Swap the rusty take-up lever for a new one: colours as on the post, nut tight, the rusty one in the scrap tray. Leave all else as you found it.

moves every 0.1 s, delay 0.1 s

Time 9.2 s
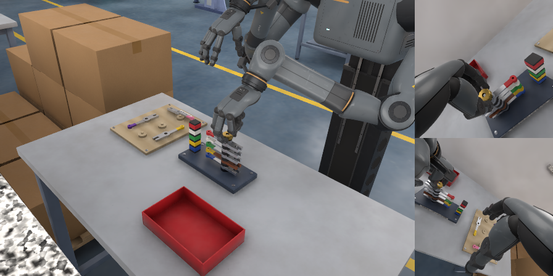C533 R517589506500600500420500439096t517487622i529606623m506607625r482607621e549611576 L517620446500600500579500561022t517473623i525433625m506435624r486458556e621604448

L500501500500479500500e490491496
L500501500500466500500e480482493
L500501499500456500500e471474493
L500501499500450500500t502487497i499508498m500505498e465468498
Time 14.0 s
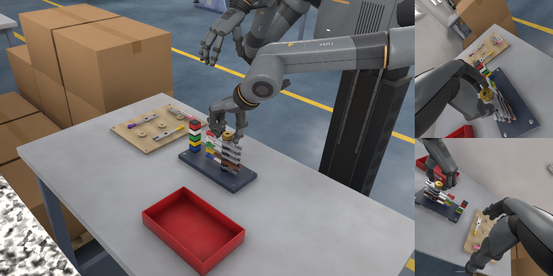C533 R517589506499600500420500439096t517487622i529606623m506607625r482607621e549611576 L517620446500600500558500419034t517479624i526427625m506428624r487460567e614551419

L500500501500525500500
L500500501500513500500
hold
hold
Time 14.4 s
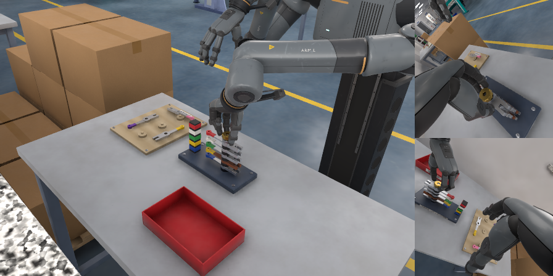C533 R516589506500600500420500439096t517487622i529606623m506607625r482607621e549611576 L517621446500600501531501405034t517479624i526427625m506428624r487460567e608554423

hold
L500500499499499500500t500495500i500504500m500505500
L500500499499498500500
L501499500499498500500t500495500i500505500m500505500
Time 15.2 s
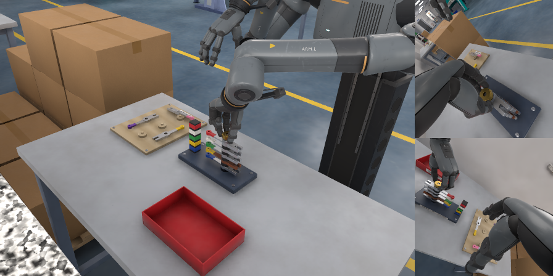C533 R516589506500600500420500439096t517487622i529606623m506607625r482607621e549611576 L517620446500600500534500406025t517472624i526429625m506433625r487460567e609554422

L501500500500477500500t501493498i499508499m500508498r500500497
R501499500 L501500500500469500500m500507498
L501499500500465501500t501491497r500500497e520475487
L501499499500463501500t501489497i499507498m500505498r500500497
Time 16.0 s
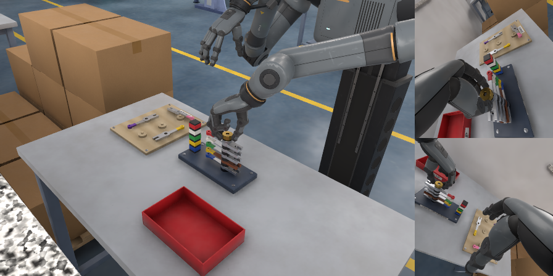C533 R517589506500600500420500439096t517487622i529606623m506607625r482607621e549610577 L518621446501600499592499460021t517471623i526431624m506435624r487459561e620539415

L500499501501467500500t502488497i499507498m500504498r500499497
L500500501501461501500t502486496m500505498
L500500501500456501500t502484495i499508498m500506497e493518502
L499500501500450501500r500499499
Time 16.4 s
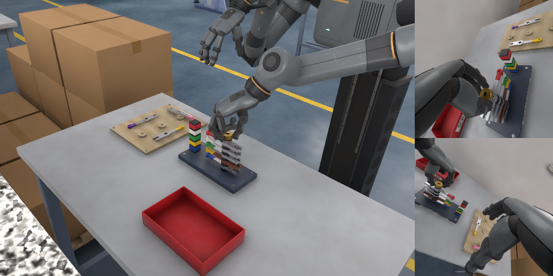C533 R517589506500600500420500439096t517487622i529606623m506607625r482607621e549610576 L518621446501600500599499517021t516471623i526431624m506436624r487459557e620544415

L498500501500446501500e470510516
L498499501500444501500
L497499500500443500500
L497499500500443500500e462515532
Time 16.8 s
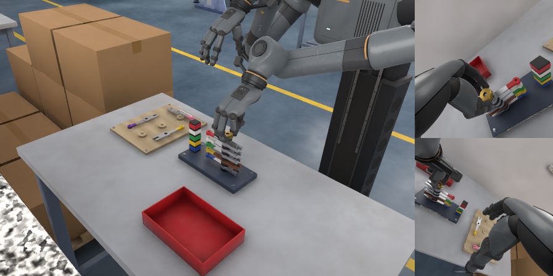C533 R517589506499600500420500439096t517487622i529606623m506607625r482607621e549610577 L518620447500600500565500576021t515472623i525432624m506436624r486458556e611548420

L497499499499443500500t505484496r500499500
L497499499499443500500e465513540
L497499499500443500500
L498500499500443500500t505482495i500505499m500505498e469500546
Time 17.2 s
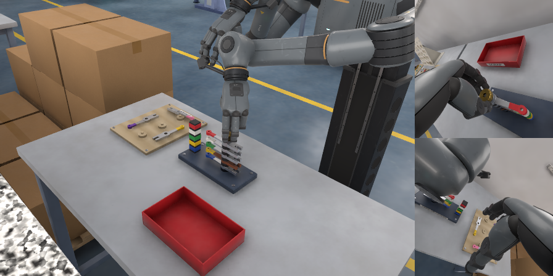C533 R517589506499600500420500439096t517487622i529606623m506607625r482607621e549610577 L517620447500600500487500599021t515472623i525433624m506436624r486457556e596555435

L498500499501448500500e470486547
L498499498500458500500e479485543
L498499498500471501500
L499499498501486501500
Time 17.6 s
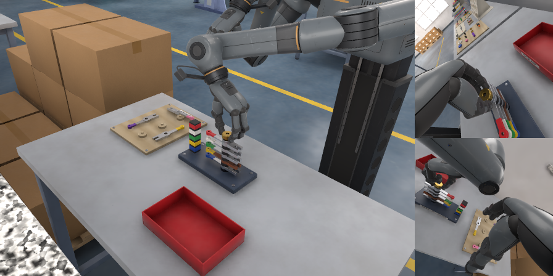C533 R517589506499600500420500439096t517487622i529606623m506607625r482607621e549610577 L517620447500600499420501560021t516471623i525432625m506434624r486457556e584553456

L499499498501496500500t505485496i499507498m500508498
hold
hold
L500500500
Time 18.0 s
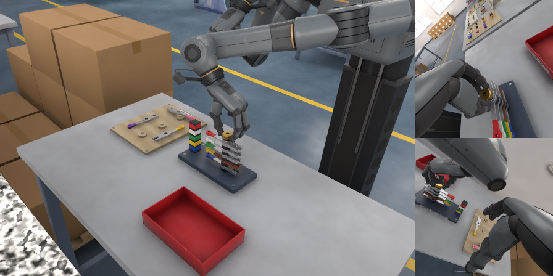C533 R517589506500600500420500439096t517487622i529606623m506607625r482607621e549610577 L517620447501600499416501554021t516471623i525432624m506435624r486457556e583553458

hold
hold
hold
L500500500500500500500
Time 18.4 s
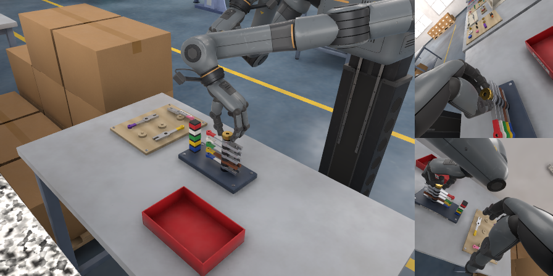C533 R517589506500600500420500439096t517487622i529606623m506607625r482607621e549610577 L517620448500600499416501554021t518471623i525432624m506435624r486457556e583553457

hold
hold
hold
L499499498t501487496i500506498m500505498
L499499496501501500500t500495499i500502500m500502500
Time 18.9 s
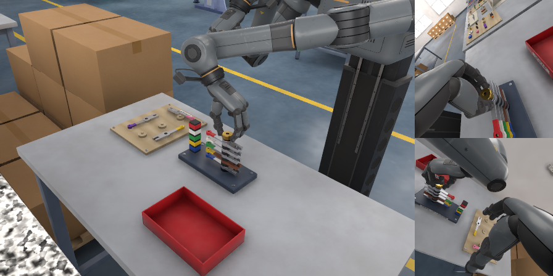C533 R517589506500600500420500439096t517487622i529606623m506607625r482607621e549610577 L517620448500600499416501554021t518471623i525431624m506435624r486457556e583553457

L499499496500502501500t500501500i500499500m500499500
L499499497500504501500t501501500i500499500
L499500497500513500500t501502500i500498500m500499500
L499500499500525500500t501502500i500497500m500499499
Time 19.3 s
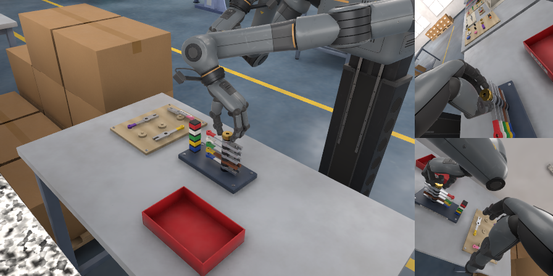C533 R517589506500600500420500439096t517487622i529606623m506607625r482607621e549610577 L517620447500600499418500557025t517473623i526431624m506433625r486457556e584552456

L500500500500539500500t500504500i500496500m500497499
L501500501500550499500t500503500i500498500m500497499e519479462
L501500501500555499500i500501500
L502500500500556500500t500502500m500498500r500502504
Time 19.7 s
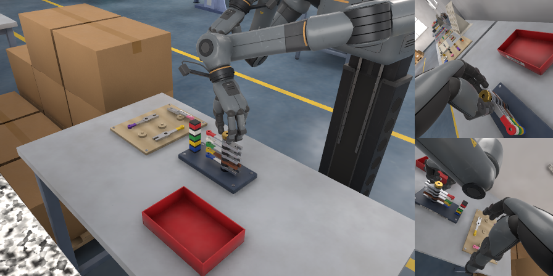C533 R516589506500600500420500439096t517487622i529606623m506607625r482607621e549610577 L517620446500600499459501591031t518476623i526427624m506430624r486457556e589546443

L502500500500557500500i500501500r500501505e532479463
L502500501500556499500t499501500r500501505
L501500501500556499500r500501505e535485470
L501500500500556500500r500501505
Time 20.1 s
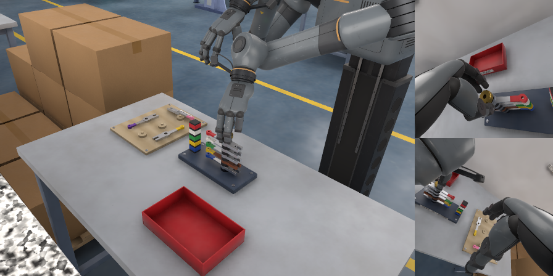C533 R517589506500600500420500439096t517487622i529606623m506607625r482607621e549610577 L517620447501600499550501586033t517478623i526428624m506428624r487458562e606537424

L501500499501556500500r500501504e535490477
L501500499501555500500
L499499499501550500500e518487492
L499500499501544500500
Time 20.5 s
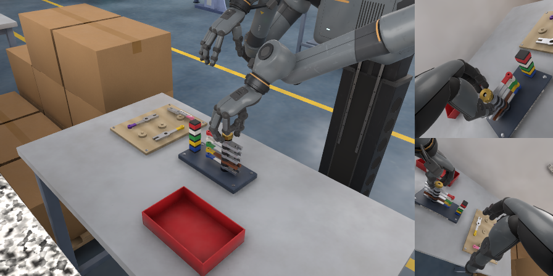C533 R517589506500600500420500439096t517487622i529606623m506607625r482607621e549610577 L518620446501600499595500530033t517478623i526428624m506428624r487460566e616533418

L498499500501538500500e491470513
L498497499500528501500
L497496498499519501500e489484512
L498499499499517500500e499508498
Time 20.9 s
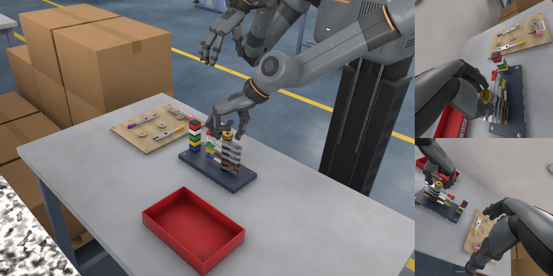C533 R517589506500600500420500439096t517487622i529606623m506607625r482607621e549610577 L518620446500600499597499475033t517478623i526428624m506428624r487460566e614523422

L500501500500517500500
L501501498500517500500e511536484
L501501498500518499500
L500501499499526499500e504548492
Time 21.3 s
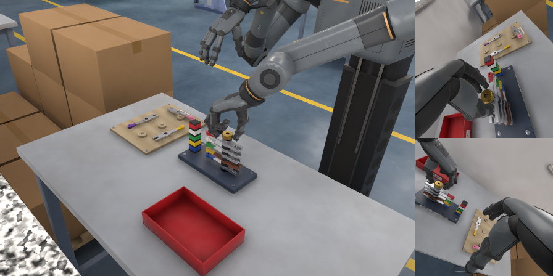C533 R517589506500600500420500439096t517487622i529606623m506607625r482607621e549610577 L517620446500600499587500451033t517478623i526428624m506428624r487460566e616531418

Re501501499 L500500500499535499500e495553500
L501502498500539499500
L499500500500536500500
L499499501500528500500
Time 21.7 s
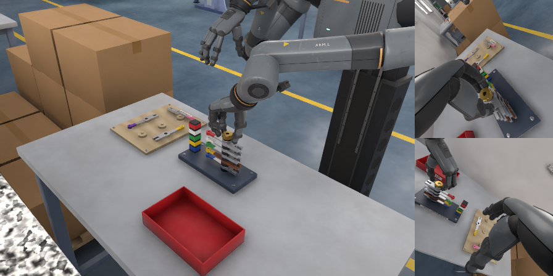C533 R517589506499600500420500439096t517487622i529606623m506607625r482607621e549611576 L517620446500600500550500413034t517478623i526428625m506428624r487460566e611552420

L500499501500516500500
hold
R501500500
hold
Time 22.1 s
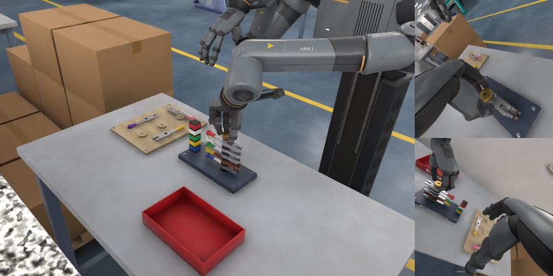C533 R516589506500600500420500439096t517487622i529606623m506607625r482607621e549611576 L517620446500600500531500405034t517478623i526428625m506428624r487460566e608553423

hold
hold
Lt500495500i500504500m500504500
L500500500499499500500
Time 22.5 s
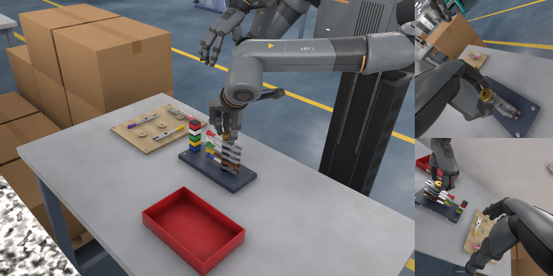C533 R516589506500600500420500439096t517487622i529606623m506607625r482607621e549611576 L517620446500600500532500405033t517478623i526428625m506428624r487460566e608553423

L500500500499498500500i500505500m500504500
Lt500496500i500499500m500504500
L500501499500498500500m500504500
L501501499500496500500t500499500m500502500
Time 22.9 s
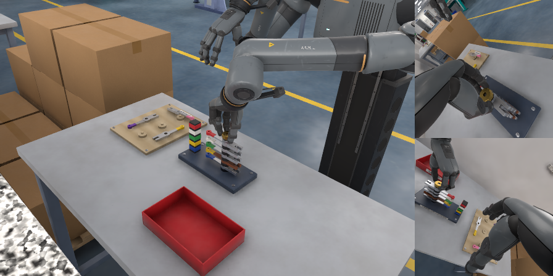C533 R517589506500600500420500439096t517487622i529606623m506607625r482607621e549611576 L517620446500600499533499406025t517473624i526430625m506433624r487460566e608553422

L501500500500488500500t500496499i499506499
L501500500500477500500t501491497i499509498m500504498r500500497e518489487
L501499500501469501500t501488497m500506498
Re500499501 L501499500501465501500t502489497m500505498r500500497e520474487
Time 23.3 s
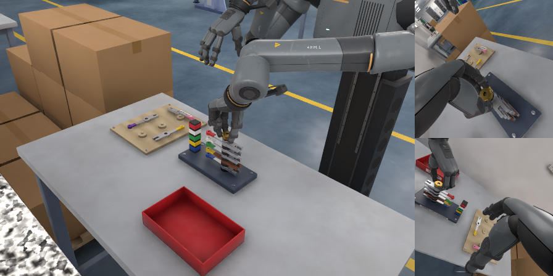C533 R516589506500600500420500439096t517487622i529606623m506607625r482607621e549610577 L517620446501600499551498414023t516472623i526431625m506434624r487460566e613551419

L500499500500464501500t502488497m500505498r500500497
L500498500500467501500t503487496i499508498m500506497r500500497
L500498501500471501500t502486496i499509498m500506498r500500497e502469502
L499498501501473501500r500500497
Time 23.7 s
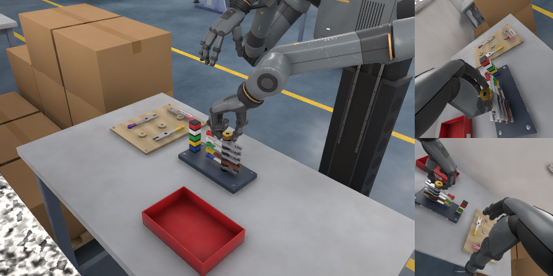C533 R517589506500600500420500439096t517487622i529606623m506607625r482607621e549610577 L518621446501600499589499454021t517471623i526431624m506435624r487460561e619536416

L500498501501473501500
L500499502501468500500m500505498r500499498
L500499501500462500500
L499499501500458501500e496517500
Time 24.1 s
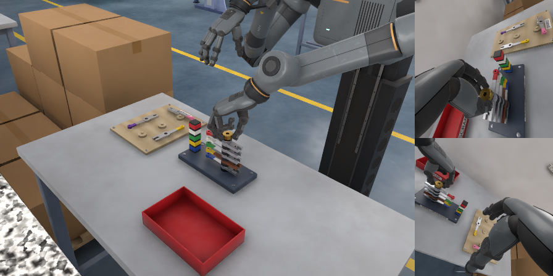C533 R517589506500600500420500439096t517487622i529606623m506607625r482607621e549610576 L518620446501600499600499490021t516471623i526431624m506435624r487459558e620536415

L499500501500451501500r500499499
L498499501500446501500e474512513
Re500500499 L498499501500444501500
L497500500499443501500e462512527
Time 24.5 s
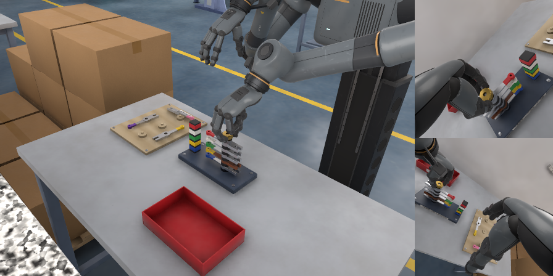C533 R517589506499600500420500439096t517487622i529606623m506607625r482607621e549610577 L518620447501600500582500557021t516472623i525432624m506435624r487458557e615543418

L497499500499443500500t504484495r500499499
L497499500500443500500e463515535
L497499499500443500500
L497499499500443500500e470516541
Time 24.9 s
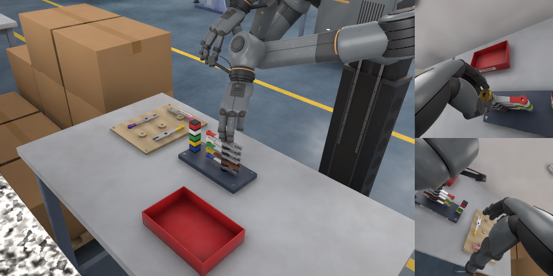C533 R517589506499600500420500439096t517487622i529606623m506607625r482607621e549611576 L518620447500600500512500599021t515472623i525433624m506436624r486457556e599549430

L498500499500443500500e470509545
L499500499500446500500t506484496i500505499e472494547
L498499499500456500500e478491544
L498499498501468500500
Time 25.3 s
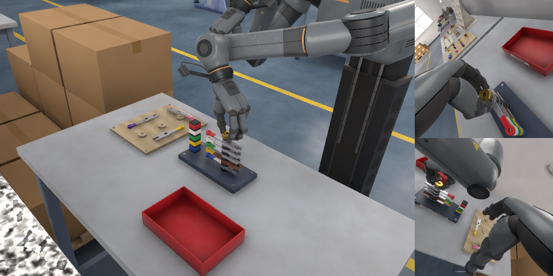C533 R517589506499600500420500439096t517487622i529606623m506607625r482607621e549610577 L517620447500600499436501577021t515472623i525433624m506435624r486457556e587552448

L499499498501483500500i499507498
hold
hold
hold
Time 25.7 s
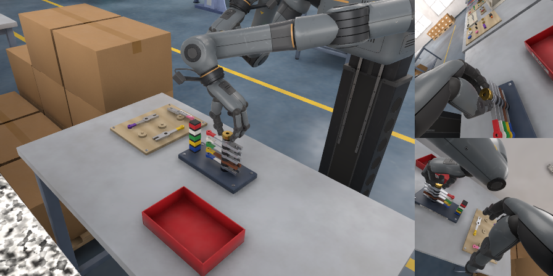C533 R517589506500600500420500439096t517487622i529606623m506607625r482607621e549611576 L517620447501600499416501555021t517471623i525432625m506434624r486457556e583553457

L500500500
hold
L500500499
hold
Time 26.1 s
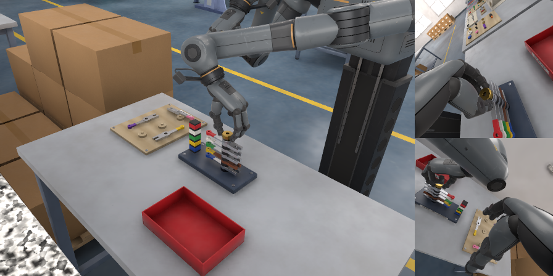C533 R517589506500600500420500439096t517487622i529606623m506607625r482607621e549611576 L517620447500600499416501555021t517471623i525431625m506434624r486457556e583553457

L500500500500500500500
hold
hold
hold
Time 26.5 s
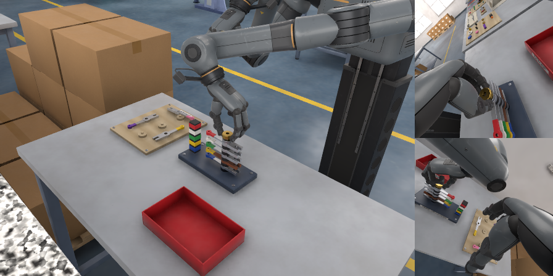C533 R517589506500600500420500439096t517487622i529606623m506607625r482607621e549611576 L517620448500600499416501555021t518471623i526431625m506434624r486457556e583553457

L500500500500500500500
hold
Lt502486496i499509498
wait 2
L500499498t501493498i500504499m500503499
L499499497501501500500t501500500i500500499m500501500
Lt500501500i500499500m500499500
L500499498500503500500t500501500i500498500m500498500
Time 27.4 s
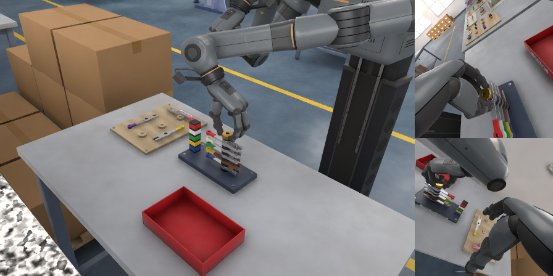C533 R517589506500600500420500439096t517487622i529606623m506607625r482607621e549611576 L517620447500600499417501556023t517472623i526430624m506434624r486457556e583553457

L500500498500513500500t500502500i500498501m500498500
L500500499500525500500t500502500i500497500m500498500
L500500500500539500500t501503500i500498500m500497500
L501500500500550500500i500500499e519478461
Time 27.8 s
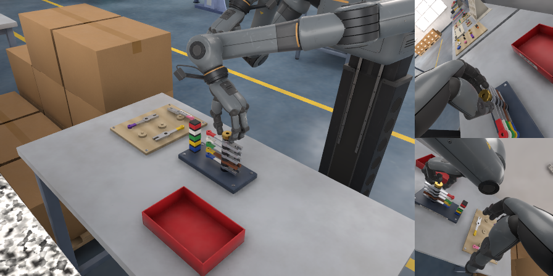C533 R516589506500600500420500439096t517487622i529606623m506607625r482607621e549611576 L517620447500600499435501576029t517474623i526428625m506431624r486457556e585550451

L502500500500555499500t500502500i500501500r500501502
L502500501500556499500t499502500r500501505
L501500501500556499500r500501505e529480466
L501500501500556500500r500501504
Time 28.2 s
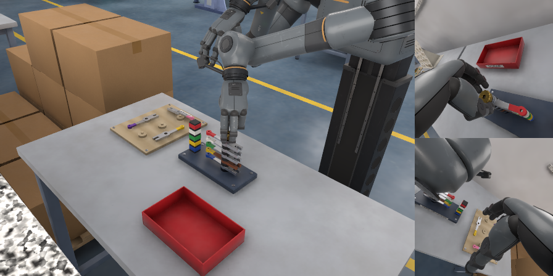C533 R517589506500600500420500439096t517487622i529606623m506607625r482607621e549611576 L517620447500600499511501599032t517477623i526428625m506429624r487458560e595542435

L502500501501556500500r500501504e536485469
L502501500501556499500r500501503
L500499499500556500500t500501500m500499500r500501503e534490478
L500500499500555500500i500499500
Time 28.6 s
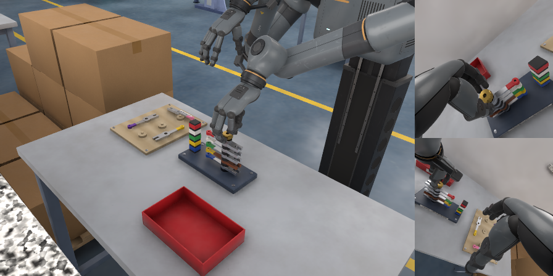C533 R517589506500600500420500439096t517487622i529606623m506607625r482607621e549611577 L518620447501600499581500558033t517478623i526428625m506429624r487459564e610535422

L500499499501550500500r500500502
L499499500501545500500e504480502
L498499500501538500500r500500501
L497498499501528501500
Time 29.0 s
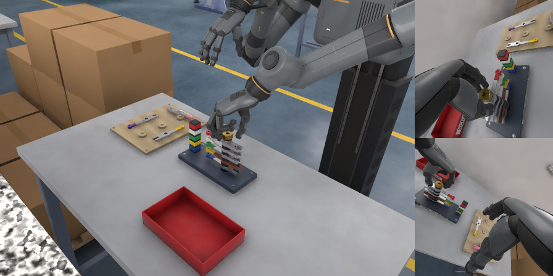C533 R517589506499600500420500439096t517487622i529606623m506607625r482607621e549611576 L518620446501600499599499489034t517478623i526428625m506428624r487459566e617529418

L497497498500519501500e491485511
L498498498499517501500
L501501499499517500500e509530485
L501502498499518499500
